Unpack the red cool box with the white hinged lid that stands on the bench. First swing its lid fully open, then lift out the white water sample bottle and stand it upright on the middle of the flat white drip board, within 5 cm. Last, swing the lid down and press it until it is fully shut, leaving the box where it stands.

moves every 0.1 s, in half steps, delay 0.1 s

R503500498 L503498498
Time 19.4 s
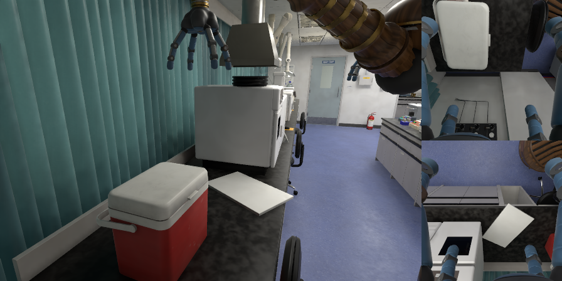C515 R714502590500600500409500458196t500390679i609500679m500609679r391500679e645454515 L488489469500600500591500542195t500610679i610500679m500390679r390500679e532448379

R503504498 L503502498
R504516500e498520501 L506514499e495520508
R504532500e498536501 L506530499e497536506
R504544500e498546501 L503544498e497546506
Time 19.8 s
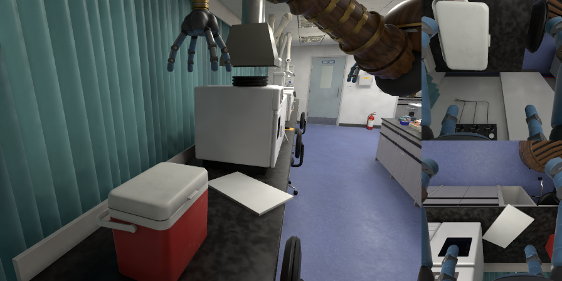C515 R714507590501600500409500458196t500390679i609500679m500609679r391500679e645458515 L488493469500600500591500542195t500610679i610500679m500390679r390500679e532452379

R503550498e497548499 L502548499e494548506
R503544498e497546499 L503542498e494546506
R503538498e498542501 L506536499e497542506
R505536497e500542500 L506534499e497540506
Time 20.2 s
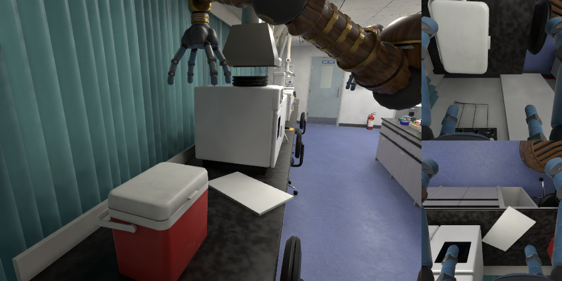C515 R713516590501600500409500458196t500390679i609500679m500609679r391500679e645465515 L487503469500600500591500542195t500610679i610500679m500390679r390500679e531460378

R506538499e498544501 L506536499e495542508
R506536499e498542501 L503534498e495540508
R503528498e500536500 L503526498e496534509
R503512498e502522499 Le499524510
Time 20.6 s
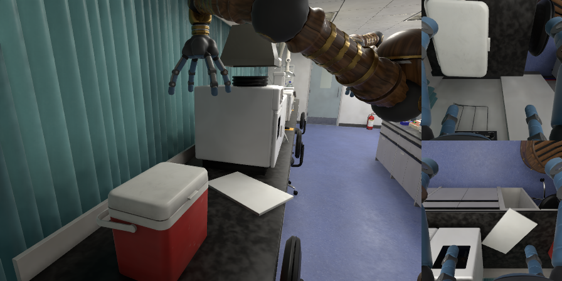C515 R714525590501600500409500458196t500390679i609500679m500609679r391500679e645476516 L488512469500600500591500542195t500610679i610500679m500390679r390500679e531470378

L504500500
hold
hold
hold
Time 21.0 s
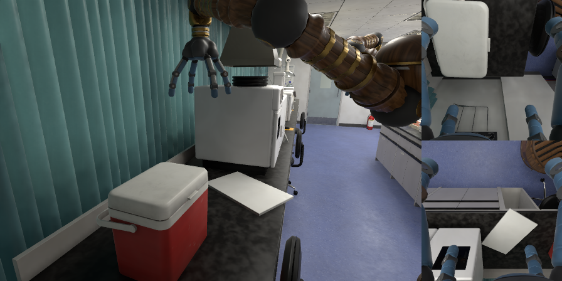C515 R714525590501600500409500458196t500390679i609500679m500609679r391500679e645476515 L488512470500600500591500542195t500610679i610500679m500390679r390500679e532471379

L502508496500496504500
L503518494502494508500
L504530491504490514500
R503500498 L503542489502482520500
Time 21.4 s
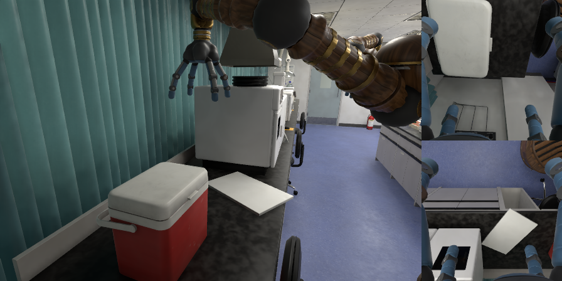C515 R714525590501600500409500458196t500390679i609500679m500609679r391500679e645476515 L487515469496600501589504545195t500610679i610500679m500390679r390500679e532471377

L504556486504478526500e499538466
L501566486506476529500e496552461
L499572487508474530500e501540462
L498574485508474530500e499548466
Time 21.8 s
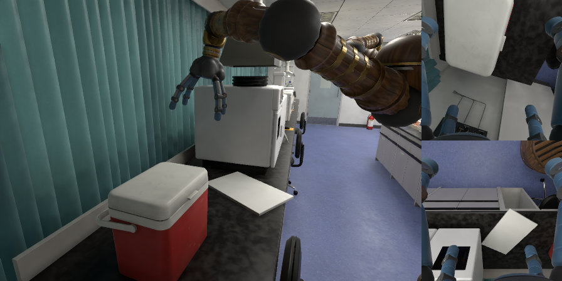C515 R714525590501600500409500458196t500390679i609500679m500609679r391500679e645476515 L486531466473596501575521563195t500610679i610500679m500390679r390500679e534479366

L500572484511476531500e492572467
L501574486514478531500e497566467
L502574483516478530500e504552467
L503572485517480532500e504552472
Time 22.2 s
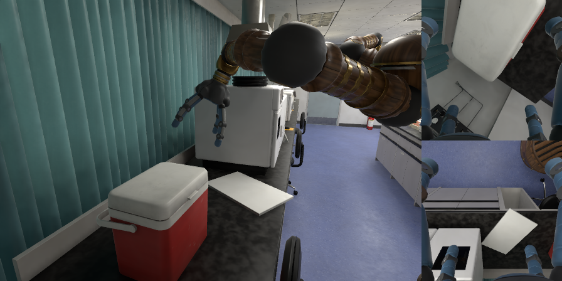C515 R713525590501600500409500458196t500390679i609500679m500609679r391500679e645476515 L484548463451587503556529578195t500610679i610500679m500390679r390500679e534492357

L501574486518480531500
L501574486518480531500
L498576485518480531500e498548489
L498576485518480531500e494560497
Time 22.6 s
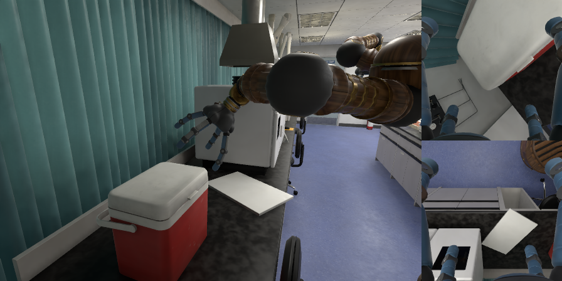C515 R714525590501600500409500458196t500390679i609500679m500609679r391500679e646477515 L482564460431572505535528589195t500610679i610500679m500390679r390500679e534504353

L500576484518480531500e490564506
L501574486516480530500e482542525
L499564487514482527500e479524531
L498552489510486522500e478510534
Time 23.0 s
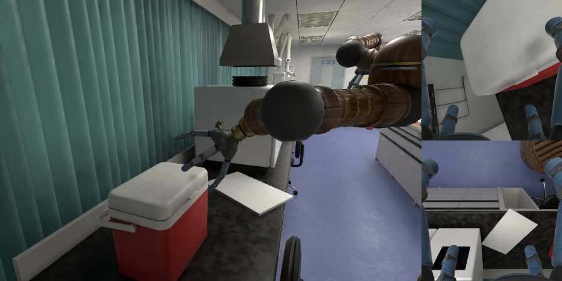C515 R714525590501600500409500458196t500390679i609500679m500609679r391500679e645477515 L481580457416554502516521597195t500610679i610500679m500390679r390500679e532514355

L500538493507490517500e477492539
L503524494506494510500e481478539
L504510495502496503500e487478522
L502500496
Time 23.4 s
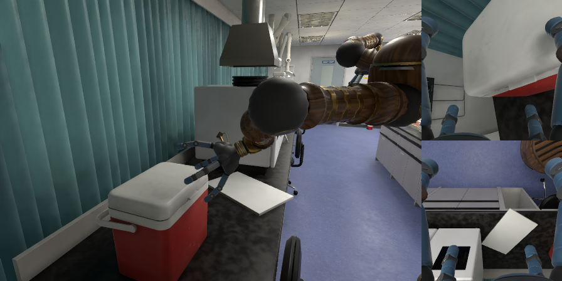C515 R714525590501600500409500458196t500390679i609500679m500609679r391500679e645476515 L480586456412547500509517598195t500610679i610500679m500390679r390500679e528511362

hold
hold
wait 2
L504496500
L506494499
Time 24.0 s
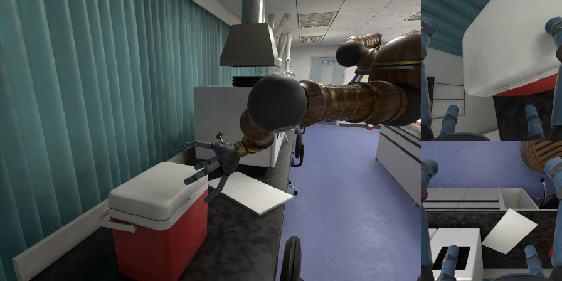C515 R714525590501600500409500458196t500390679i609500679m500609679r391500679e645476515 L480586456412547499508517598195t500610679i610500679m500390679r390500679e528511362

hold
hold
hold
L497502502e494494510
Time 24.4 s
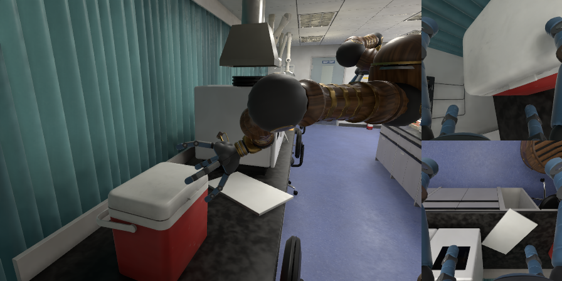C515 R714525590501600500409500458196t500390679i609500679m500609679r391500679e645476515 L481585456412547499508517598195t500610679i610500679m500390679r390500679e528511362

L490506506e490484522
L482508508e487472533
L475510512e485462537
L471510515e485464541
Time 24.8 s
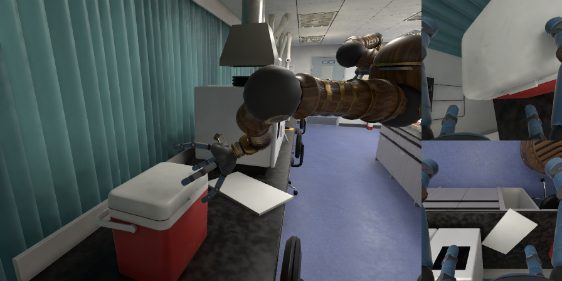C515 R714525590501600500409500458196t500390679i609500679m500609679r391500679e645477515 L476588458412547499508517598195t500610679i610500679m500390679r390500679e526505368

L470508513e488482535
L476500510e493496520
L482494506e497498506
L490486503e499494505
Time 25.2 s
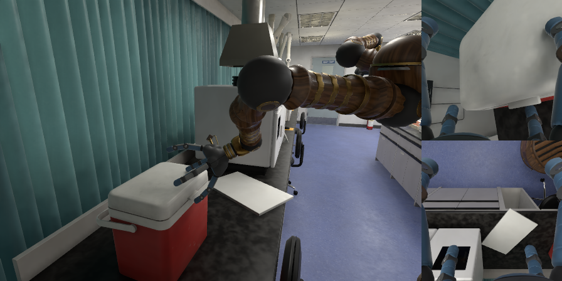C515 R714525590501600500409500458196t500390679i609500679m500609679r391500679e645476515 L470589461412547499508518598195t500610679i610500679m500390679r390500679e524502372

L495480503
L498474504
L497466502499500498500
L495456503498500497500r505500502
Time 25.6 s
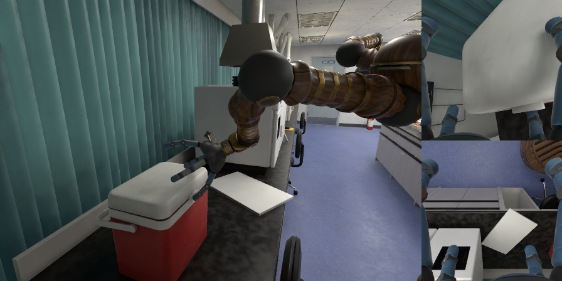C515 R714525590501600500409500458196t500390679i609500679m500609679r391500679e645476515 L468585461412547499508518598195t500610679i610500679m500390679r386500677e525499372

L491448505499500494500
L482436506498500492500r507501503
L474426511497500490500r508501503
L464420514497500490500r509502504e513458502
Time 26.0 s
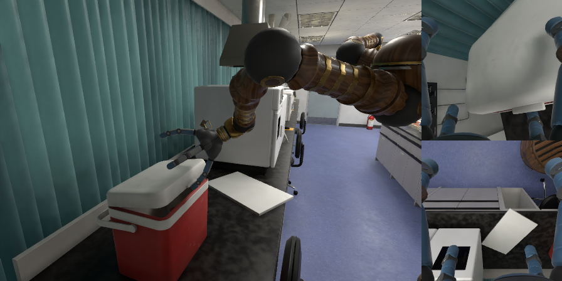C515 R714525590501600500409500458196t500390679i609500679m500609679r391500679e645476515 L464571463415553498510520598195t500610679i610500679m500390679r385499677e528486372

L456418516496500489500r511502504e511460507
L448424522496500489500e507460519
L439430527496500489500r510501503e494490522
L429442530496500489500e482520525
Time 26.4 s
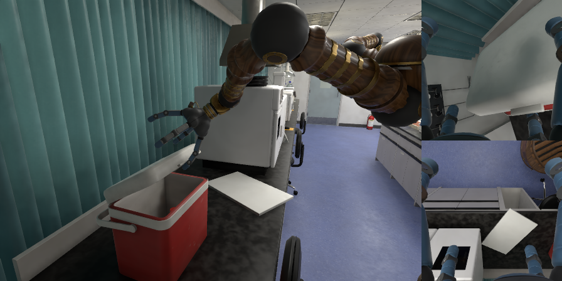C515 R714525590501600500409500458196t500390679i609500679m500609679r391500679e645476515 L455557467420560495511523597195t500610679i610500679m500390679r391500679e530479373

L423454531497500490500e477518539
L419462532498500492500r503501502
L420466533498500492500
R506500499 L420468533498500492500r500500501
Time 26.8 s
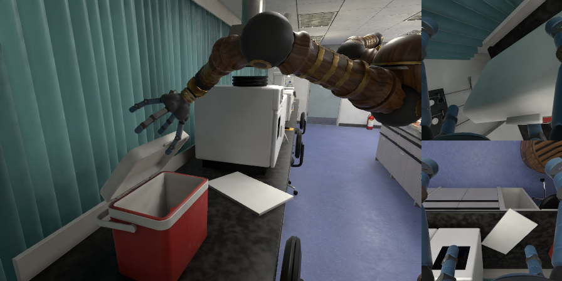C515 R713525590501600500409500458196t500390679i609500679m500609679r391500679e645476515 L434547476427568493514525596195t500610679i610500679m500390679r395501681e525481385

L420468533498502492500
L418474534496502493500r499500499
L417480533497500495500r498500499
L420488533498500497500
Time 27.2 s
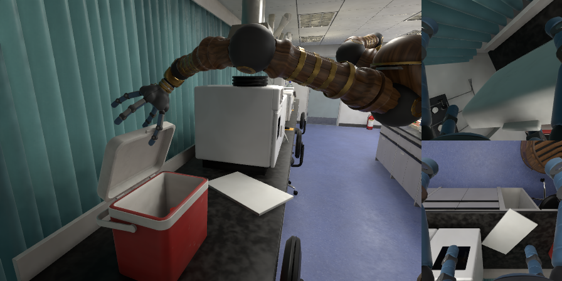C515 R714525590501600500409500458196t500390679i609500679m500609679r391500679e645476515 L418542483432573491516527595195t500610679i610500679m500390679r394501681e522483397

L423498531499500498500r497499499
L431506529500500500500
L438508525
L451508520499500503500
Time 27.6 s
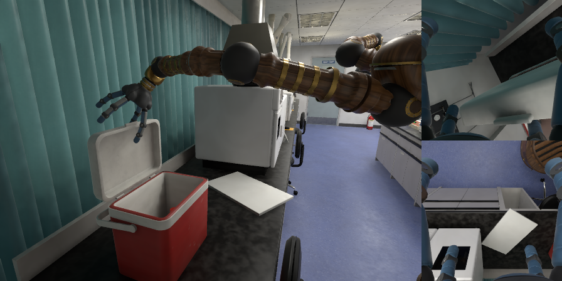C515 R714525590501600500409501458196t500390679i609500679m500609679r391500679e645476515 L400543490435575490517527595195t500610679i610500679m500390679r391500680e518490417

L464508514
L479506508499502503500
L488502503
L497500499
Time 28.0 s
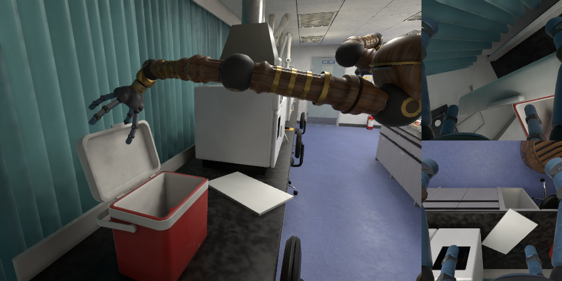C515 R714525590501600500409500458196t500390679i609500679m500609679r391500679e645476515 L392546493435575490517527595195t500610679i610500679m500390679r391500679e518496432

L503498498
L503496498498500501500
hold
hold
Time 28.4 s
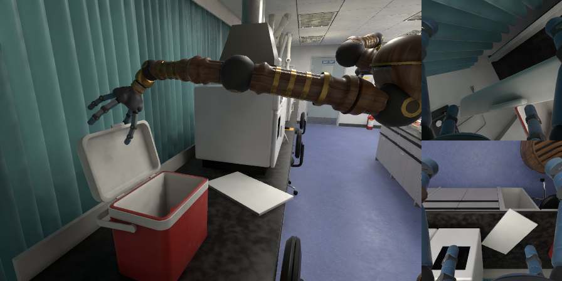C515 R714525590501600500409500458196t500390679i609500679m500609679r391500679e645476515 L391546493435575490517528595195t500610679i610500679m500390679r391500679e518497433

hold
hold
L507496496
L509496495
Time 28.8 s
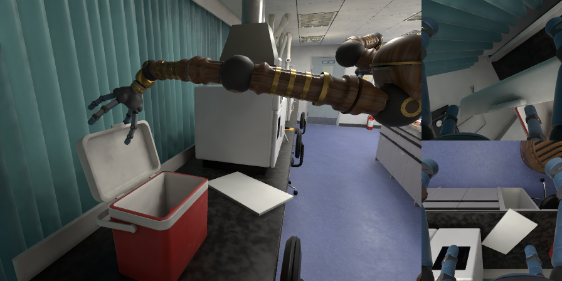C515 R714525590501600500409500458196t500390679i609500679m500609679r391500679e645476515 L391546493435575490517528595195t500610679i610500679m500390679r391500679e518497432

hold
hold
hold
L508486498t500494500i494500500m500506500r505500499
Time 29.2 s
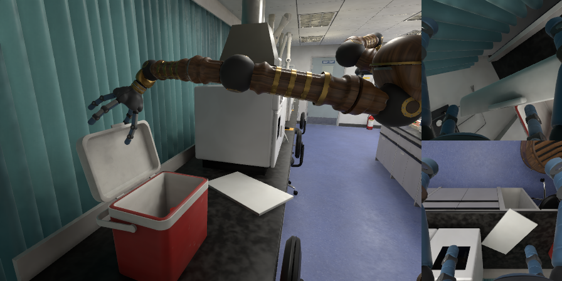C515 R714525590501600500409500458196t500390679i609500679m500609679r391500679e645476515 L392546493435575490517528595195t500610679i610500679m500390679r391500679e518496432

L513472495t500488500i489500500m500511500r510500499
L521458492502500499500t500488500i488500500m500512500r511500500
L530450487t500491500i489500500m500511500r511500500
L544452481503502494500t500494500i489500500m500511500r512500500
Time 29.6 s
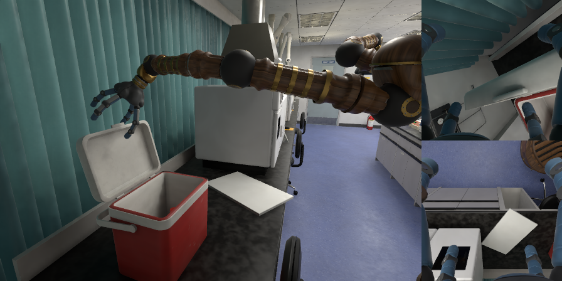C515 R714525590501600500409500458196t500390679i609500679m500609679r391500679e645476515 L395538492435575490517527595173t500596679i596500679m500404679r403500679e519491427

L559466474505504488500t500495500i489500500m500511500r511500500
L575490465506506483500t500495500i489500500m500511500r511500500
L586514461507508477500t500493500i489500500m500511500r512500500
L591526458509508472500t500492500i489500500m500511500r511500500
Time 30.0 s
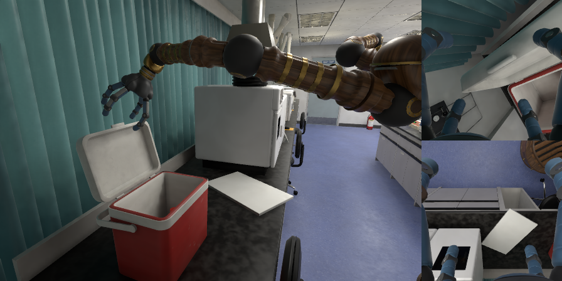C515 R714525590500600500409500458196t500390679i609500679m500609679r391500679e645476515 L411536485443582496524521595153t500589679i583500679m500417679r417500679e520485409

L596532458511510471500t500492500i489500500m500511500r512500500
L598534458511510471500t500492500i488500500m500512500r512500500
L596534458508508470500t500491500i488500500m500512500r512500500
L587530463507508473500t500491500i488500500m500512500r512500500
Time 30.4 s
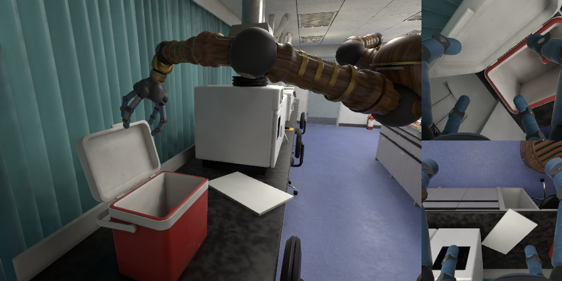C515 R714525590501600500409500458196t500390679i609500679m500609679r391500679e646476515 L432544476461592505534509594129t500579679i569500679m500431679r432500679e522486389

L573526471507508477500t500491500i488500500m500512500r512500500
L554520477505506481500t500490500i488500500m500512500r512500500e502528471
L535512484504502486500t500489500i488500500m500512500r512500500
L518506492t500488500i488500500m500512500r511500500
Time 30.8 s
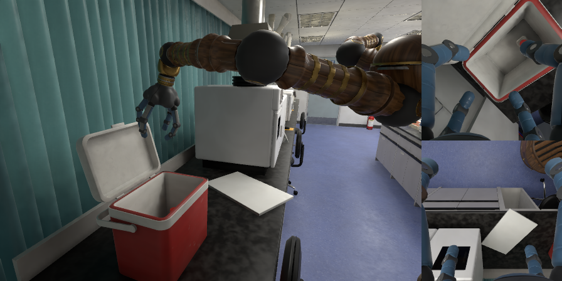C515 R714525590500600500409500458196t500390679i609500679m500609679r391500679e646476516 L444549471473596510538501592102t500566679i555500679m500445679r445500679e524490379

Lt500488500i494500500m500506500r506500500
Lt500487500i495500500m500505500r504500500
Lt500491500i499500500m500501500r501500500
Lt500493497i486500496m500514496r513500496
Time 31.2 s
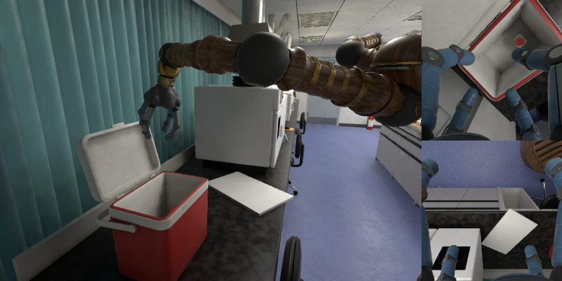C515 R714525590501600500409500458196t500390679i609500679m500609679r391500679e646476516 L445549471474596510538500592081t500553679i548500679m500452679r452500679e524490379

Lt500498500i499500500m500501500r501500500
Lt500496499i495500499m500505499r505500499
L503498501t500489497i489500496m500511496r511500496
Lt500498501i504500501m500496501r496500501
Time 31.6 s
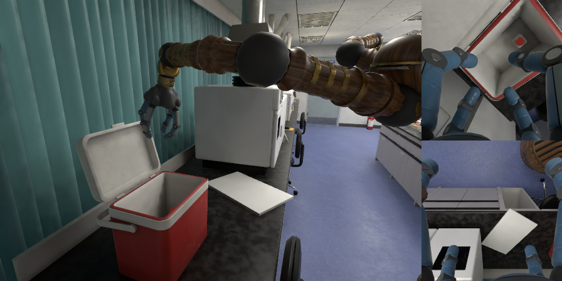C515 R714525590501600500409500458196t500390679i609500679m500609679r391500679e645476515 L445549471474596510538500592066t500545677i540500677m500460677r460500677e524490379

hold
Lt500505502i510500503m500490503r490500503
hold
L504500500502498499500t500501500
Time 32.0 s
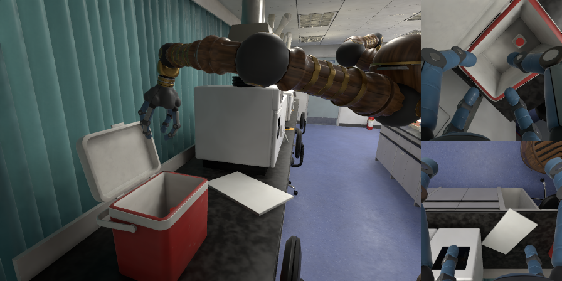C515 R714525590501600500409500458196t500390679i609500679m500609679r391500679e646476516 L444549471474596510538500592073t500546679i546500679m500454679r454500679e524490379

L505506501502490499500
L506518503502478496500
L509528507505466492500
L511538510507456491500
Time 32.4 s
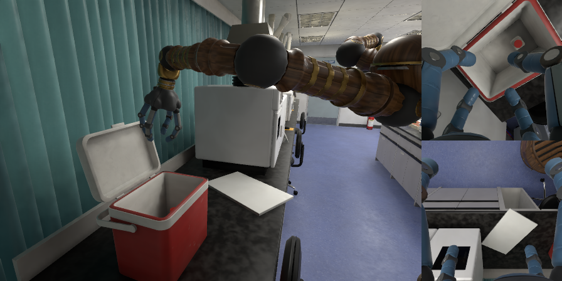C515 R714525590501600500409500458196t500390679i609500679m500609679r391500679e646476515 L445553472476597509526498596074t500547679i546500679m500454679r453500679e524491380

L512546512508446490500
L513550513510440489500
L514552512509438488500
L514552512509438488500
